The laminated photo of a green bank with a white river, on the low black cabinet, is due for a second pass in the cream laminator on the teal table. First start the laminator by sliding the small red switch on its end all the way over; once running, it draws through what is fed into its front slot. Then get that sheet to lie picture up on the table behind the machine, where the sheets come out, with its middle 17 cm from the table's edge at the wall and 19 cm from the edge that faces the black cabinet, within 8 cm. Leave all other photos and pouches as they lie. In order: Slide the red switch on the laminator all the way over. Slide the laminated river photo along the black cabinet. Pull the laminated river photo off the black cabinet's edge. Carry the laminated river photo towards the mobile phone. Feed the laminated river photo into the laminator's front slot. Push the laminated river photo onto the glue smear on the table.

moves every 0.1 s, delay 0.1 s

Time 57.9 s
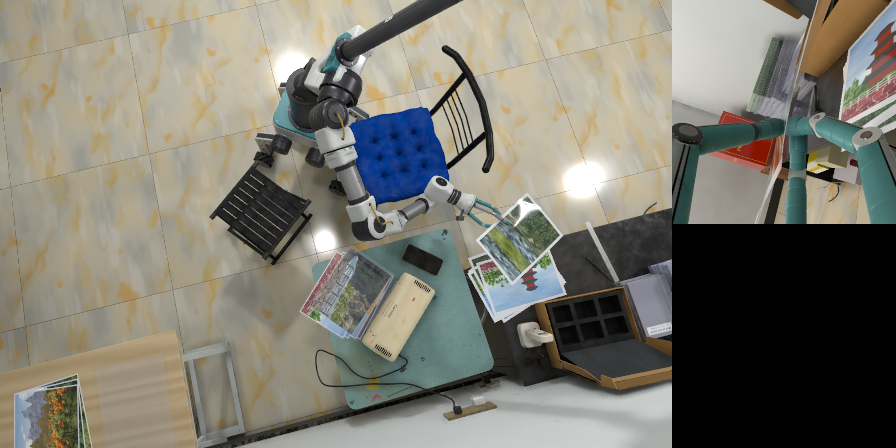C578 R657928338589505454503599515001t500495698i503501700m507510698e524885328

R483506458509514500500
R484509462509513500500
R486513470508511501500
R488518478507510502500
R490524488506508504500
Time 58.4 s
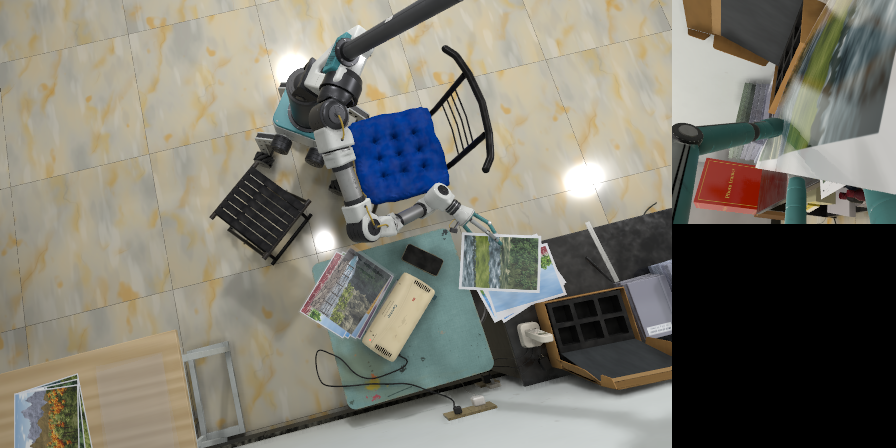C578 R650933319578512439507596528001t500495699i503500700m508510698e520886326

R491528496505506505500e505508506
R492530502505505506500
R493531505504504506500
R494531507504503507500
R495529509504503507500
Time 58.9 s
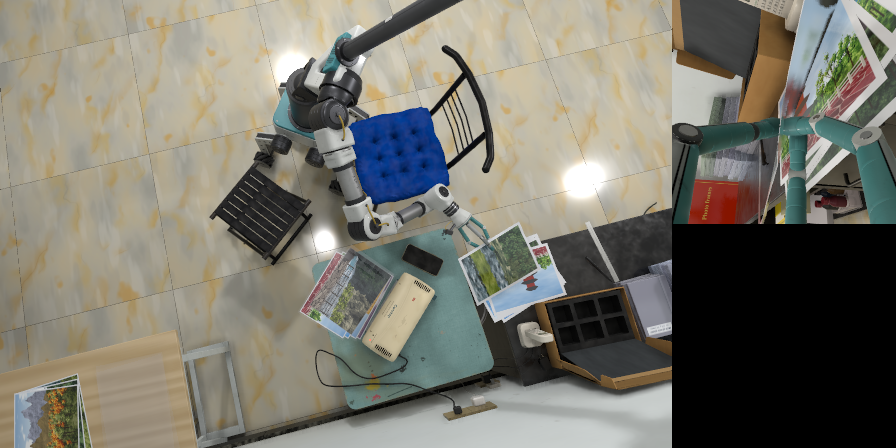C578 R646944317572521434503594533001t500495699i503500700m508510698e521889328

R496525509504502507500m536465469
R496522509503501507500
R497520510503500507500
R497518510502500507500
R498515508502500505500
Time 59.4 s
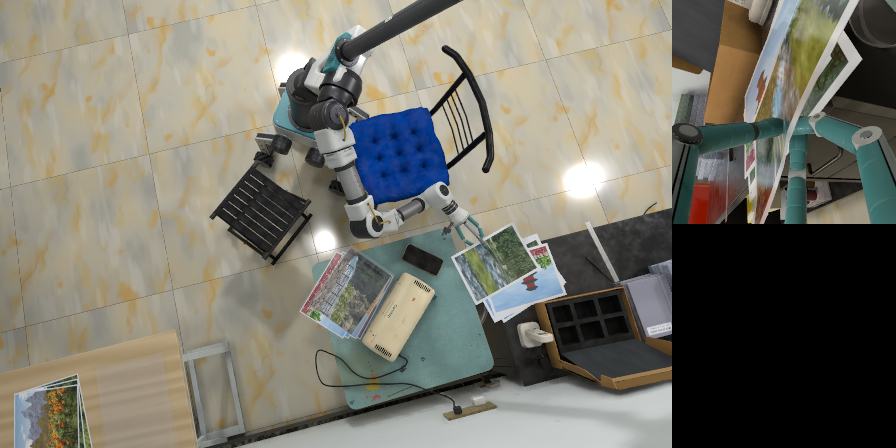C578 R644957321568531434494592538002t500495699i503500700m508510698e523892331

R498513507502500504500e507503504
R499510505501500503500
R499507504
hold
R499501502
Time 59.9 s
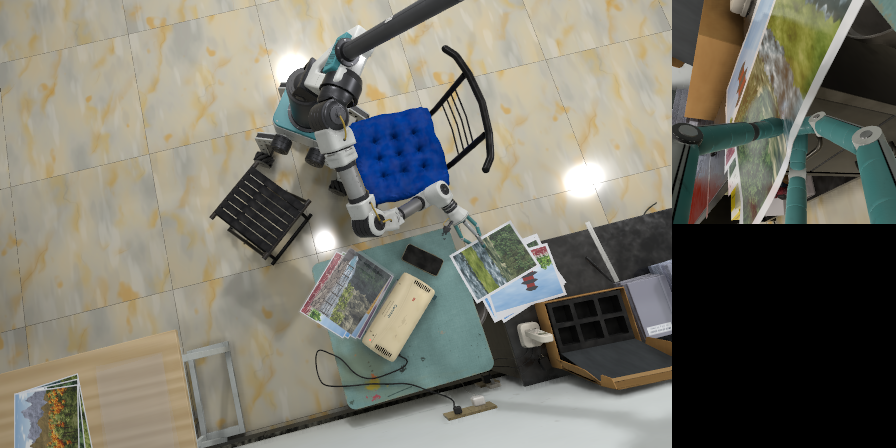C578 R644962323566536434490591539002t500495699i503500700m508510698e525894332

hold
Rm528464472
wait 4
R498496500499501501500
R495494499498501502500
R492494499498501503500
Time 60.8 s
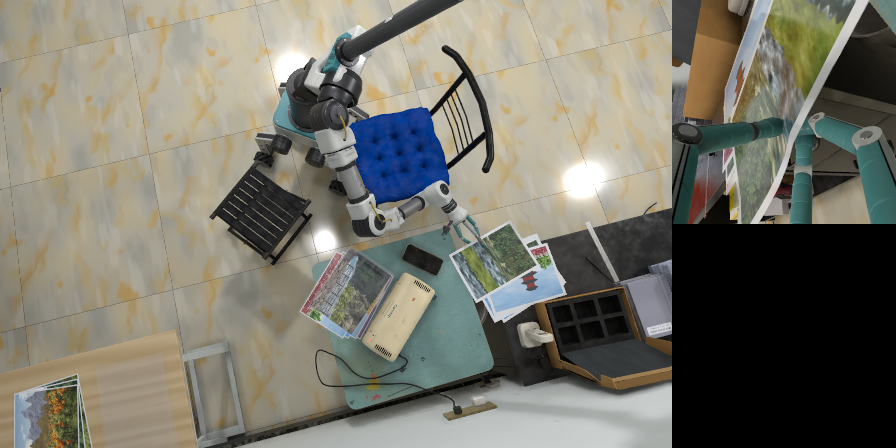C578 R643963323566536434490591540006t500495699i502500699m516511696e525894332

R489495498498502504500
R488498498498502504500
R489501498498502504500
R491503499
R494504499
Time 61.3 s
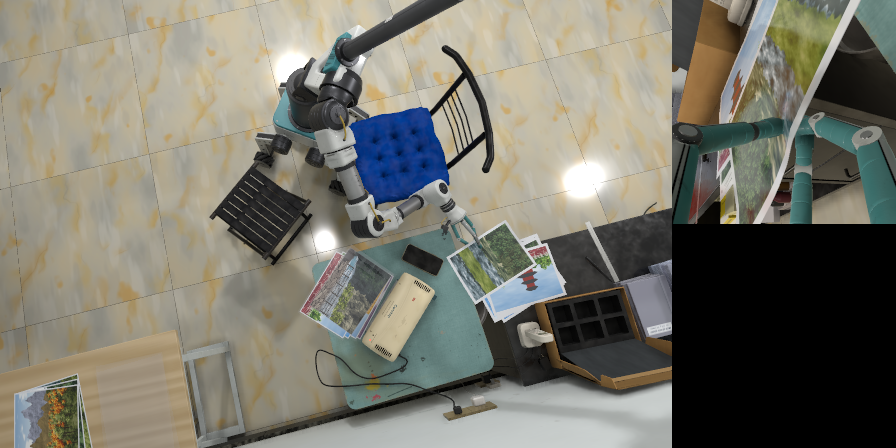C578 R640962322563537432487592537006t500495699i502500699m516511696e524893331

R496502500499501501500
hold
hold
hold
hold
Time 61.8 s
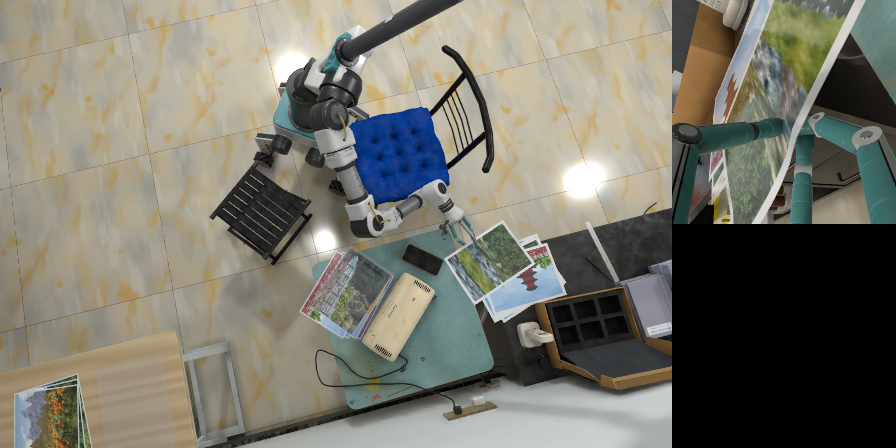C578 R638963321562537431486592537006t500495699i502500699m516511696e523894332

R503498502500499501500
R506499504500497502500
R508498505500496503500
R508499505499496503500
R506498504
R504499503
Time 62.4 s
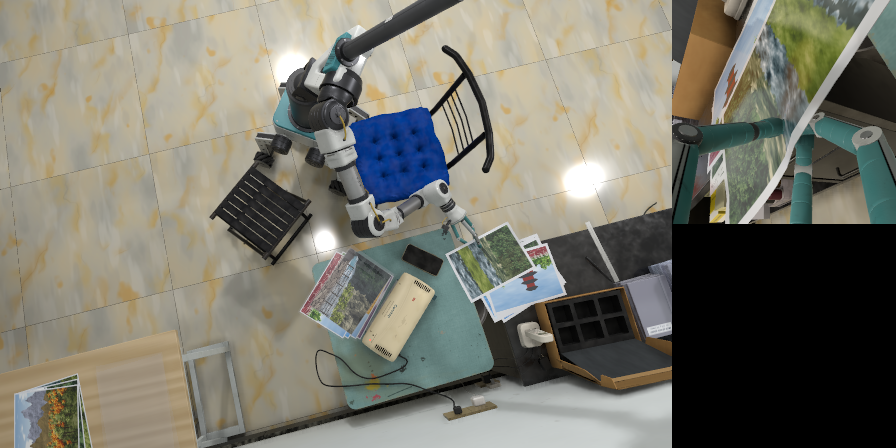C578 R640963323563539433482592536006t500495699i502500699m516511696e524893332

hold
hold
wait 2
Rt500535482i458477471m527472475
Rt500514492i481490488m507484490
Rt500488500i510506499m478500502
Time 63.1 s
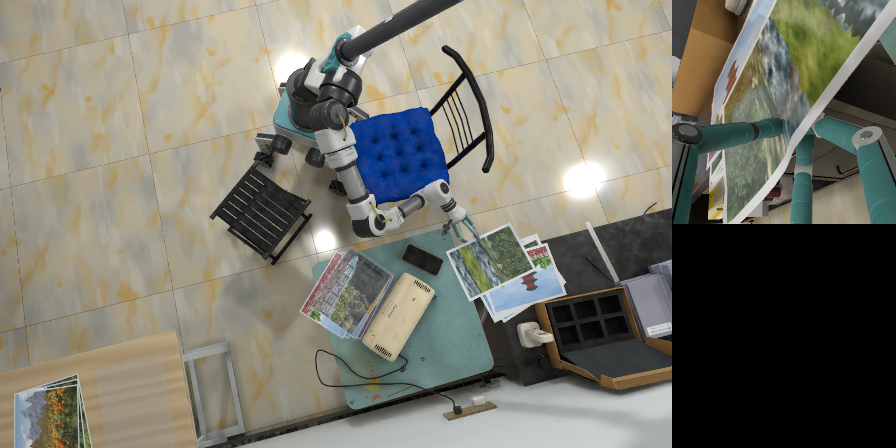C578 R641963323564539433481592535007t500495699i502500699m517513695e525893332

Rt500480501i520513501m464507505
Rt500479502i523514501m468506505
Rt500489501i515509501m481499502
Rt500499500i503502500
Rt500502500
